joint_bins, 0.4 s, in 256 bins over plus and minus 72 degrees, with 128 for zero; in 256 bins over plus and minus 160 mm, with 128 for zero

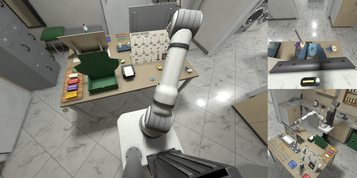R joints 28 42 78 115 -46 97, 642 -470 255, 9 -79 -61, -99 -12 1, 31. Torso joints 501. Base. Head -13 59. Camera -11 135 717, 50 -11 -86, -22 -98 0

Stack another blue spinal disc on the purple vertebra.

134 145 83 152 125 86 1 128 128 128 128 128 128
